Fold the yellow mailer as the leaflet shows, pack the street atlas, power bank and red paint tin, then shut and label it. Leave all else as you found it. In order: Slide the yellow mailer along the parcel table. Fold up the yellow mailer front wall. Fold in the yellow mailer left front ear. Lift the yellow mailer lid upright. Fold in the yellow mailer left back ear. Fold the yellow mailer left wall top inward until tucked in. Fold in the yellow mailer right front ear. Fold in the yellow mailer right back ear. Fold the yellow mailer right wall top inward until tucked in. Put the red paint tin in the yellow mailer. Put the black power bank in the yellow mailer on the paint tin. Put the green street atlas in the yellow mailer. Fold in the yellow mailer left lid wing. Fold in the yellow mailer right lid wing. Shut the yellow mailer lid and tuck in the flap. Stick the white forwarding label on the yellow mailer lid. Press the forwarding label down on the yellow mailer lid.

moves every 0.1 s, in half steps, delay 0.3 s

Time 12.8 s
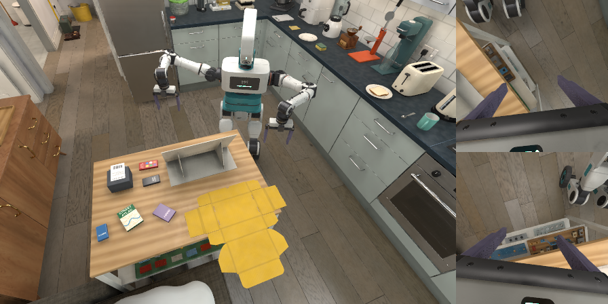C550 R405755550500600500600500494128e401702624 L580761484500600500600500494128e628705541

hold
R500496500 L500496500
R500488500e500488500 L500488500e500488500
R500476500e500474500 L500476500e500474500
R500464500e500464500 L500464500e500464500
R500454500e500458500 L500454500e498458500
R500448500e502454500 L500448500e498454500
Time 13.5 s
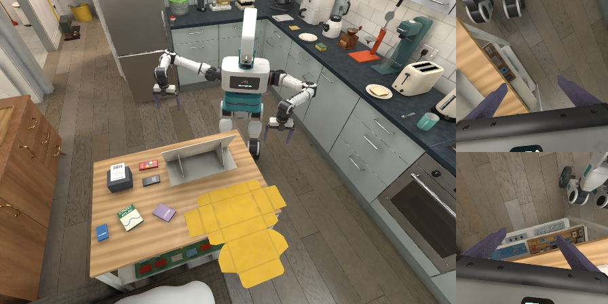C550 R405753550500600500600500494128e401701624 L580759484500600500600500494128e628704541

R500454500e500456500 L500454500e498458500
R500460500e500460500 L500460500e500460500
R500462500e500462500 L500460500e500460500
R500462500e500462500 L500462500e500462500
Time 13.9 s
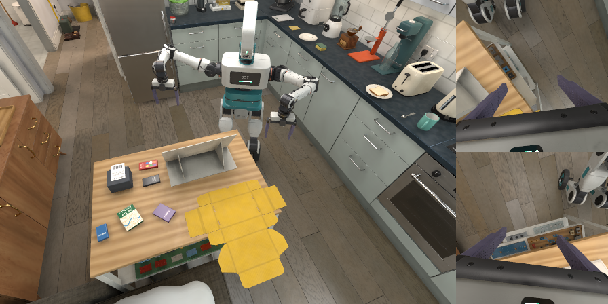C550 R405743550500600500600500494128e401691624 L580748484500600500600500494128e627695541

R500464500e500462500 L500464500e500464500
R500462500e500462500 L500464500e500464500
R500464500e500464500 L500464500e500462500
R500466500e498466500 L500466500e500464500
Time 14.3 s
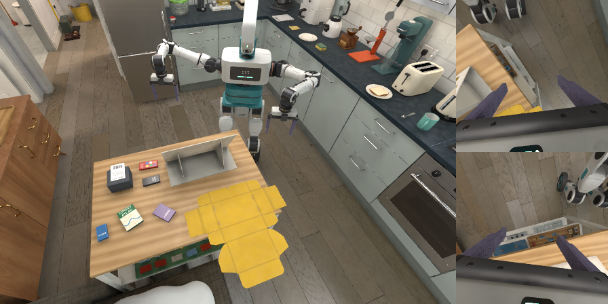C550 R405735550500600500600500494128e401683624 L580740484500600500600500494128e627686541

R500462500e500462500 L500462500e500462500
R500460500e500460500 L500460500e500462500
R500462500e500462500 L500462500e500462500
R500466500e500464500 L500464500e500462500
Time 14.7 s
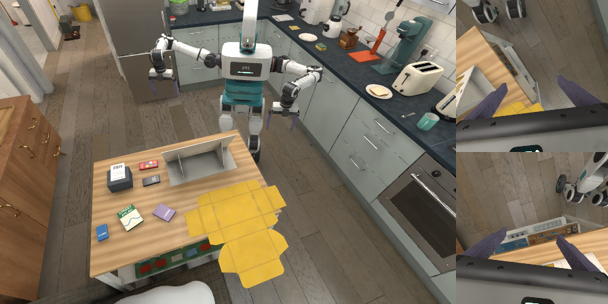C550 R405727550500600500600500494128e401675624 L580732484500600500600500494128e627678541

R500466500e500464500 L500464500e500464500
R500466500e500464500 L500466500e500464500
R500474500e498468500 L500476500e502468500
R500486500e498480500 L500488500e502480500
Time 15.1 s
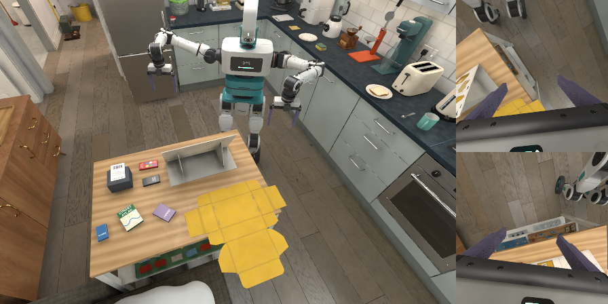C550 R405718550500600500600500494128e401666624 L580723484500600500600500494128e627670541

hold
L500500500
hold
hold
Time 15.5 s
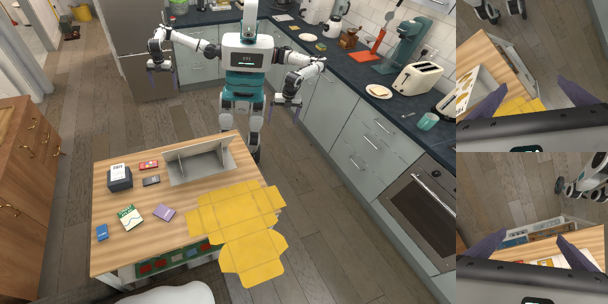C550 R405714550500600500600500494128e401660624 L580719484500600500600500494128e628663541

hold
hold
L500500498498502500500
L499500494494504499500
L501502490492506497500
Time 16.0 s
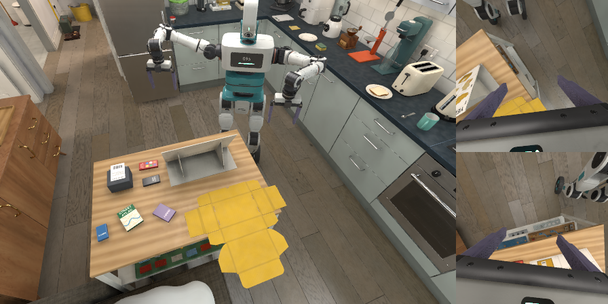C550 R405714550500600500600500494128e401660624 L580719484500600500600500494128e628663541

L501502488488508497500
L501502484486510495500
L498500480482512496500e510510501
L496496476477516494500
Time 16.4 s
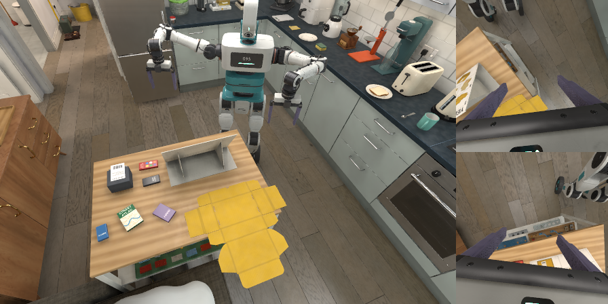C550 R405714550500600500600500494128e401660624 L580720483501600495600498490128e628663542

L493494472473520494500
L487488471469522495500
L483482471465524493500e521510510
L477474470461528493500e523516510
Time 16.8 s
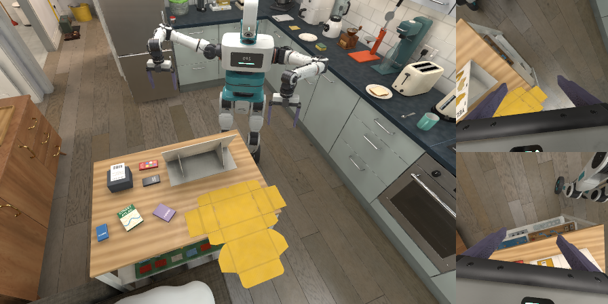C550 R405714550500600500600500494128e401660624 L579719477504597477597491478128e632664543

L469468471459534494500e523512512
L461460471455538490500e521508512
R500500500 L457460472452542484500e521516510
L457468470452548476500e512518505
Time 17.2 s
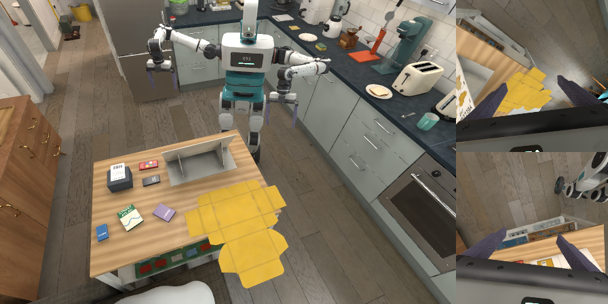C550 R405714550500600500600500494128e401660624 L575715472502588453591480465128e635666545

L459480466455550466500e506520499
L457490468456550458500e502522496
L451496472455552452500e499526494
L446500479453554446500e497524494
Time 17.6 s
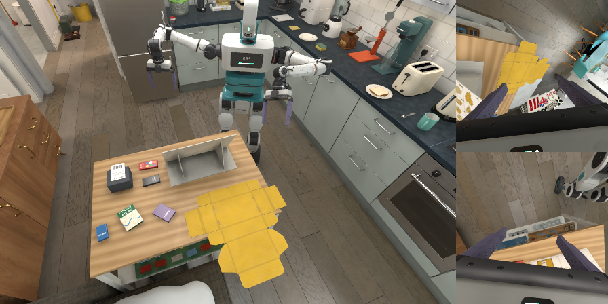C550 R405714550500600500600500494128e401660624 L566707465492567426571452448128e639669546

L441496487451556444500e498522496
L435488496449558442500e504526500
L438472504442558441500
L454450506437556443500
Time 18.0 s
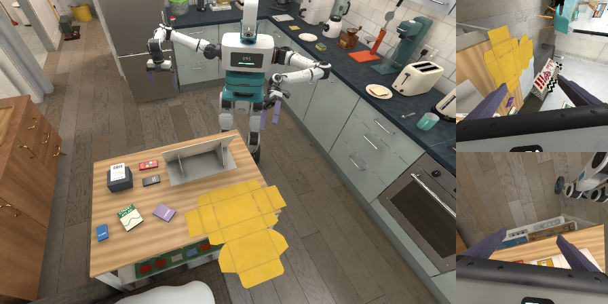C550 R405714550500600500600500494128e401660624 L555706459480544412523415452128e638674545

L480428506438550453500
L507414505445544465500
L521412514453538472500
L517422531457538474500
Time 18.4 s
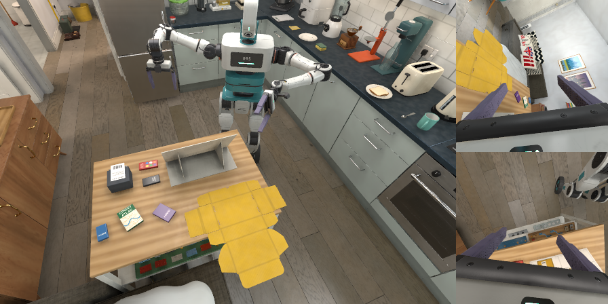C550 R405714550500600500600500494128e401660624 L543698460455517412470405496128e641677547

L499442550461542471500
L480464566465546467500
L469488581468548463500
L472510587470546461500e514494521
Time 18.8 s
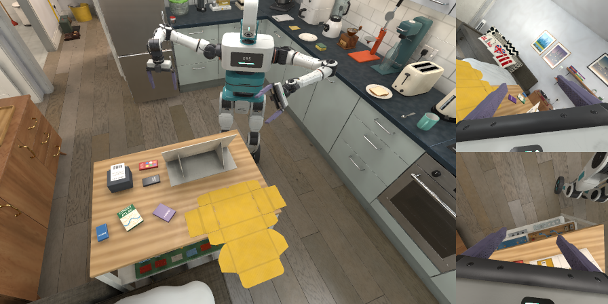C550 R405714550500600500600500494128e401660624 L546681465432501426455420540128e652676557

L482528588472546458500e512502517
L495542583476544456500e511504515
L509550576478540454500e511502515
L522560568480536454500e509502513
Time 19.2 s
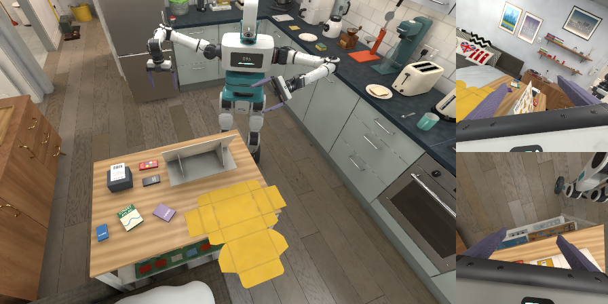C550 R405714550500600500600500494128e401660624 L541680483412509453456448573128e657674563

L535564559482534453500e509502513
L549566550486530455500e507502511
L558566543488526455500e507502511
L564562536490524457500e505498510
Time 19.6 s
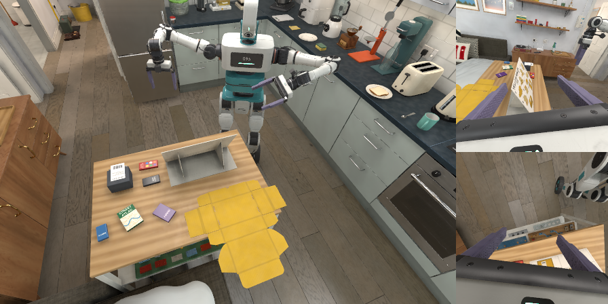C550 R405714550500600500600500494128e401660624 L545693500410538478468479593128e660675567

L567556530494520458500e507498511
L571550526494516460500e505500510
L570544520497514462500e505500508
L570536516497512466500e503498506
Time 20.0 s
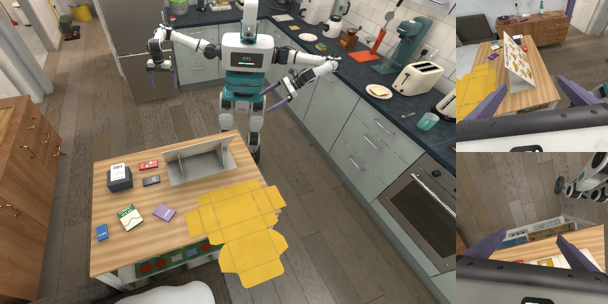C550 R405714550500600500600500494128e401660624 L557706508421561488480494598128e661675570

L566530514499510468500e502502504
L561526513499508472500e503498506
L553520511500506476500e503496506
L545514508500506480500e502500504
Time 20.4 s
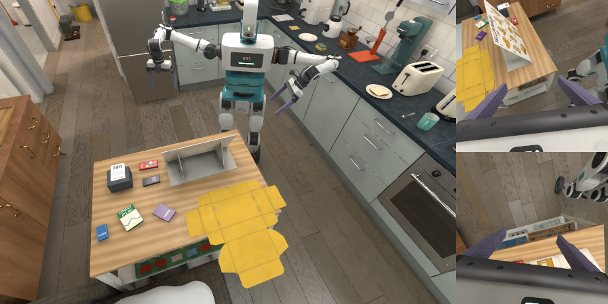C550 R405714550500600500600500494128e401660624 L573715512439579492490502599128e663675572

L539512507501504484500
L531508505501502488500
L518504504501502492500
L508502501
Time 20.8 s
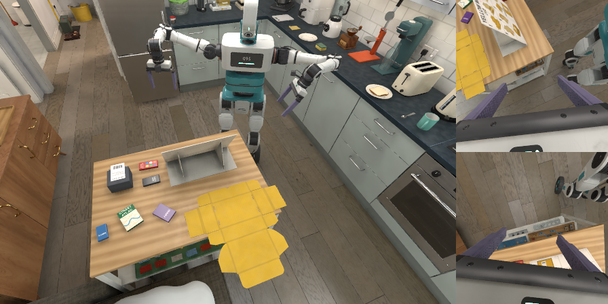C550 R405714550500600500600500494128e401660624 L584719514453588494495504600128e663675574

L502502500500500498500
hold
hold
hold
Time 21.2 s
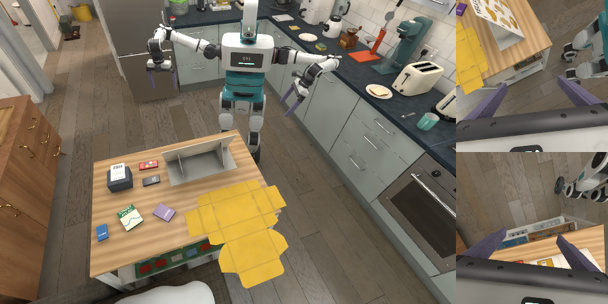C550 R405714550500600500600500494128e401660624 L588720514457590495496504600128e664675574

R500500498
R499504494498500500500
R499508490496502500500
R499512484492502501500
R500516476490502501500e498506502
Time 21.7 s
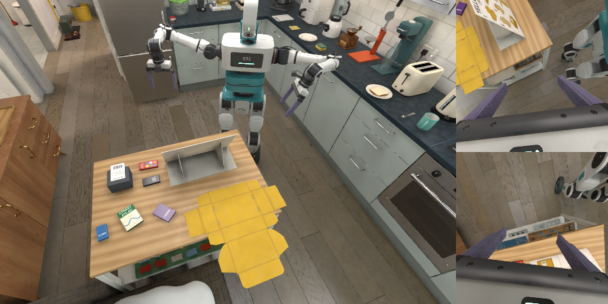C550 R405714549500600499600500494128e401660624 L588720514458590495496504600128e664675574

R499518468486504501500e498506502
R501522462484504501500e496512502
R502524456480504500500e496514502
R503526449478504500500e496514502
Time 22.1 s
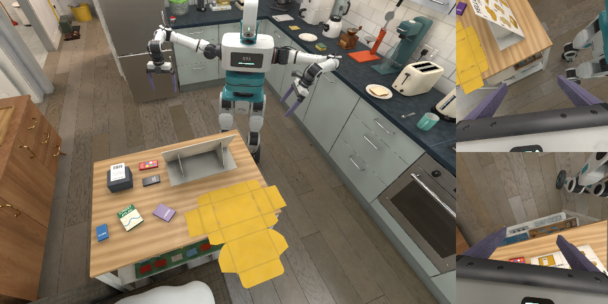C550 R404716546499600494600500492128e400661624 L588720514458590495496504600128e664675574

R507526443476504498500
R512524437472502499500
R516522432470502497500
R526520427465500495500
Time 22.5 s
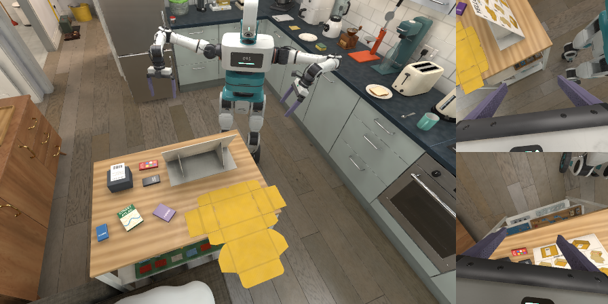C550 R405721537498598481599499489128e399664624 L588720514458590495496504600128e664675574

R533514425463500493500e496522500
R545508424463498491500e494530499
R555500423461494489500e495526492
R567492424457492488500e496524496
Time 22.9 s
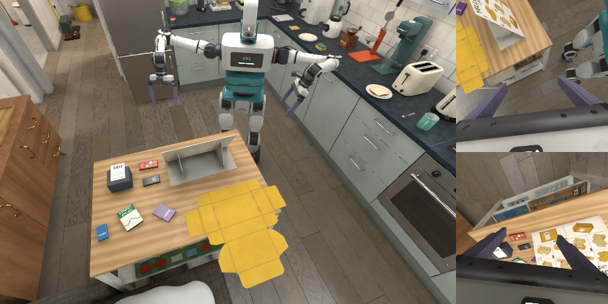C550 R408727522500591459599494488128e398668624 L588720514458590495496504600128e664675574

R580480426454488484500e497524490
R590464430452484482500e497526486
R597448437450480482500e497526484
R606428446444474485500e497524484
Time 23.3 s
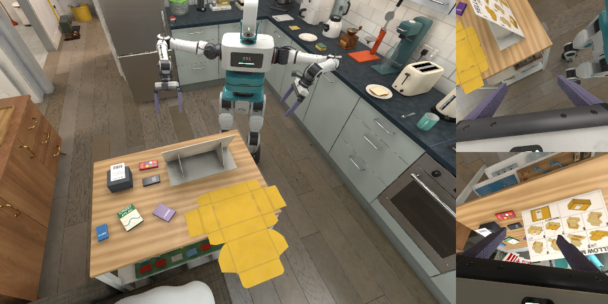C550 R420727505509575435599484495128e397675622 L588720514458590495496504600128e664675574

R612406456439470489500e498526476
R616384469433464494500
R620366489426458503500
R618360511423456511500e501526462
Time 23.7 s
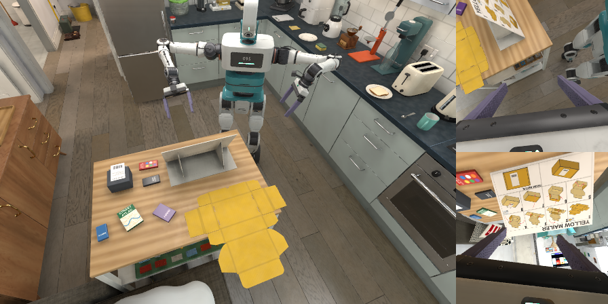C550 R444713490531539413594475522128e396683617 L588720514458591495496504600128e664675574

R616370536423456519500e502516458
R622384559420452527500e504510453
R613412572424454531500
R604444583429454535500
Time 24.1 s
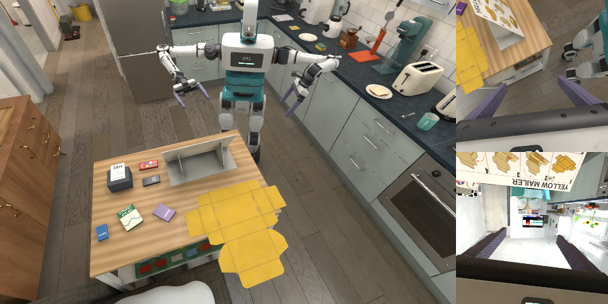C550 R466689488553499415585495553128e396687612 L588720514458591495496504600128e664675574

R599474591433454540500
R591502596438454544500e510492453
R577530595442454545500e510488457
R562554591446454549500e510486459
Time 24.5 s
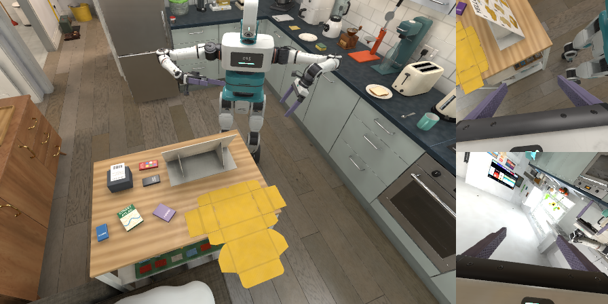C550 R492669503582476448557549567128e398689602 L588720514458591495496504600128e664675574

R543574578450456551500e511484461
R524588566455458554500
R505598550459462556500
R485600533463466558500
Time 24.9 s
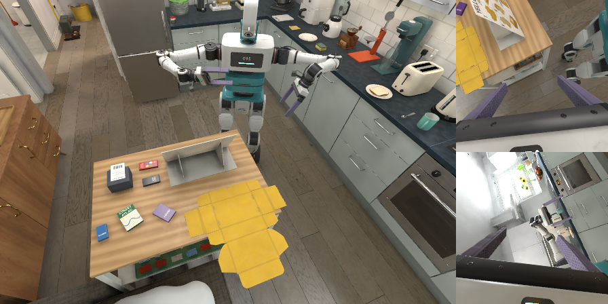C550 R509675523599494488511587547128e400687593 L588720514458590495496504600128e664675574

R467596517467468557500e517472464
R454590504471472557500e515466470
R443580493473478557500e514468477
R434568482475482556500
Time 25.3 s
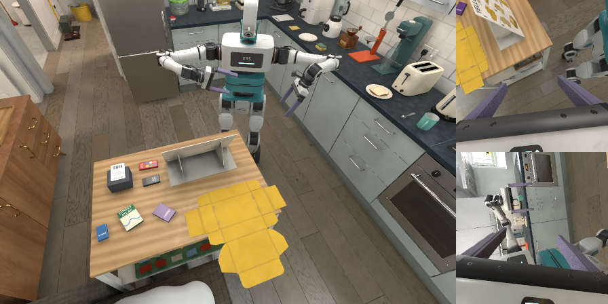C550 R511696535592536513462592514128e403684585 L588720514458591495496504600128e664675574

R429554474477486552500
R427542470480488550500
R427528470484492546500
R431518470486494541500
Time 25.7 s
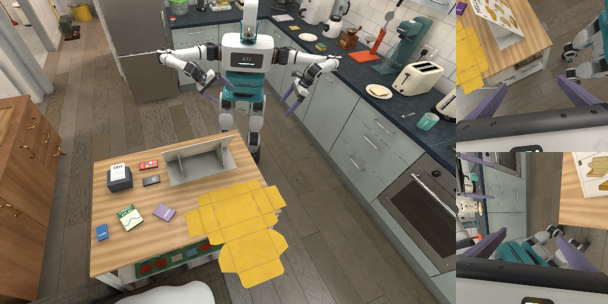C550 R499713534566574516427568487128e406677579 L588720514458590495496504600128e664676574

R437510472485496537500
R443504473487498533500
R450500476490498527500
R460496482494498523500
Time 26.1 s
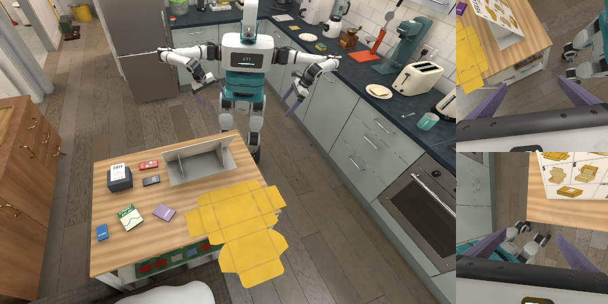C550 R483720527536593509410537474128e409672575 L588720514458590495496504600128e663676574

R469496487494500519500
R479496490495502512500
R488498495499500506500
hold
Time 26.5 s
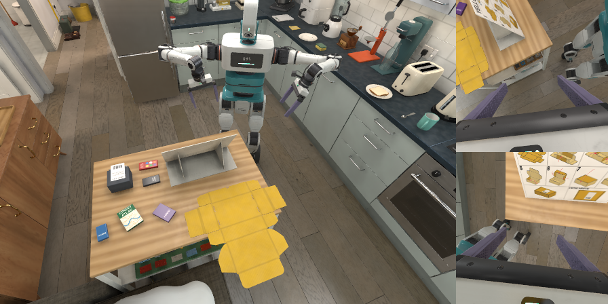C550 R471720522515599502405515471128e410669574 L588720514458591495496504600128e663676574

R500500500
hold
hold
E500502
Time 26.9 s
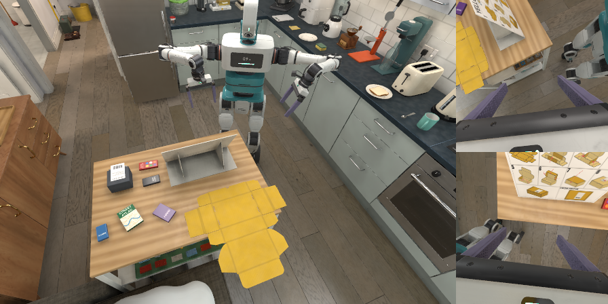C550 R468720521509600500405508471128e411668573 L588720514458590495496504600128e664676574

E503514
E507532
E509543
E507536
hold
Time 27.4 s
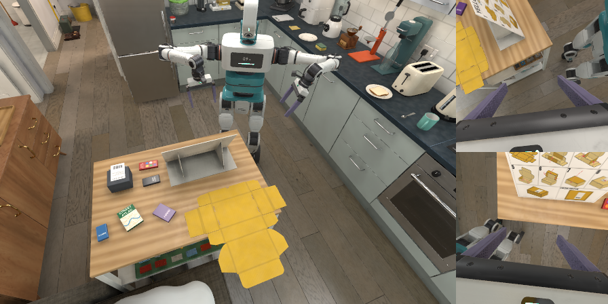C550 R468720521509600500405508471128e411668573 L588720514458590495496504600128e663676574

hold
hold
hold
hold
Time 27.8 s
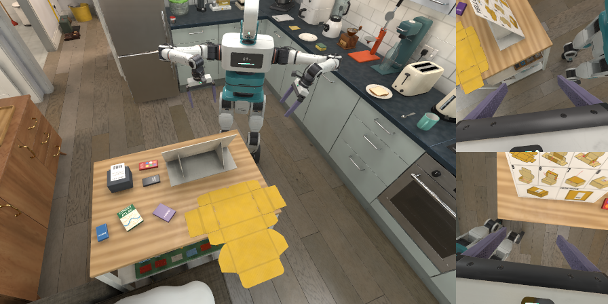C550 R468720521509600500405508471128e411668573 L588720514458590495496504600128e663676574

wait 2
B500500503
B499500511
B498500520
R502500500 L502500500 B497500529
B497500538
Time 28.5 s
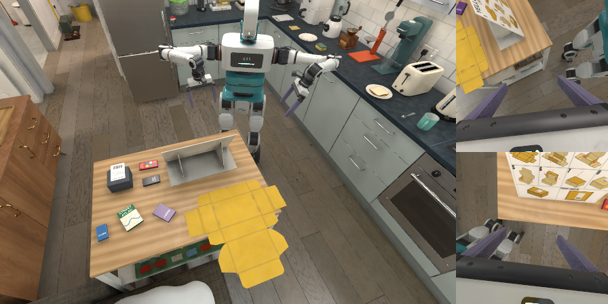C550 R469720520509600500405508470128e411668573 L589720515458591494495504600128e664676574

L502500502 B496500546
R502500498 B496500553
B495500559
L502500500 B494499565
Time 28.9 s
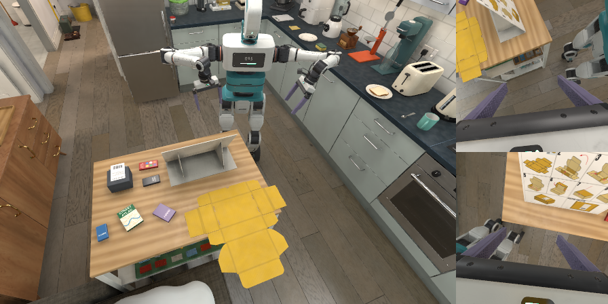C550 R480720516509600501408508461128e416668564 L599720522459591490486504599128e667676587

B494499571
B494499575
B494500577
B493500579
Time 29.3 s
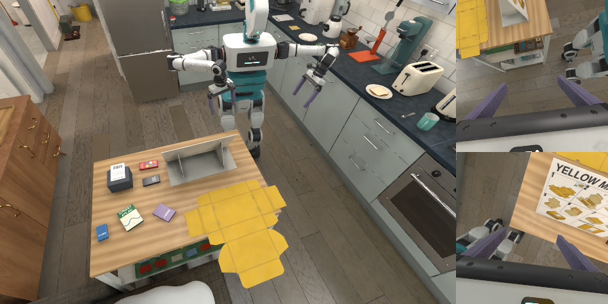C550 R501720509508600503417508444128e429668545 L618720538461590483467504594128e672676613

B493500580
B493499581
B493499579
R500500500 B494500577
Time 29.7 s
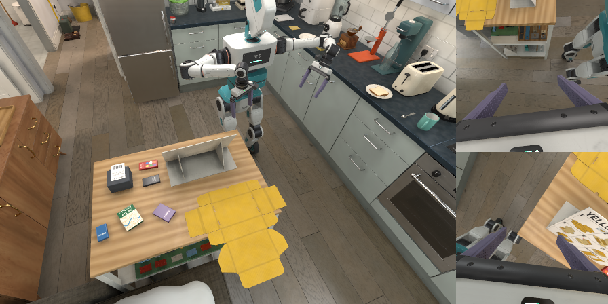C550 R530720507507600505433508426128e450668525 L636720563466590474446504584128e671676649

B494500574
B494499570
B494499564
B495500558
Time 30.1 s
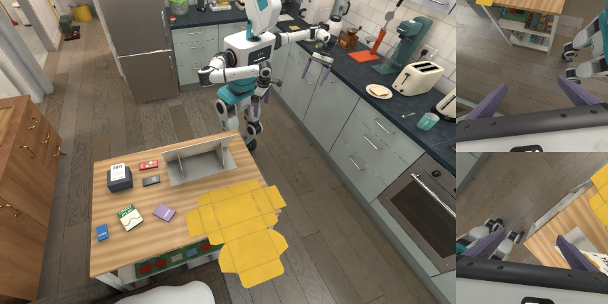C550 R558720513506600506453508412128e477668511 L647720592474590466427504568128e660676684

B496500552
R500500500 B497500545
L499500498 B497500537
B497500528
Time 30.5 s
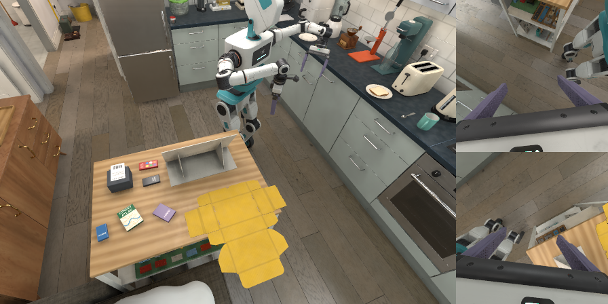C550 R578720521505600507470508405128e500668504 L651720617481590462415504553128e646676710

R499500498 L499500498 B498500519
L501500497 B499500510
R499500498 B501500502
B505500498
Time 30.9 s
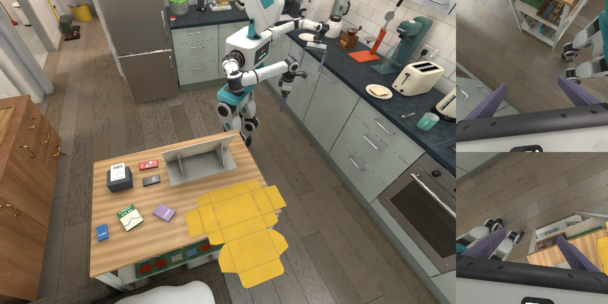C550 R589720528504600508480508402128e514668502 L651720630485590460410504544128e635676724

B510500496
B515500495
B519500494
B524500492
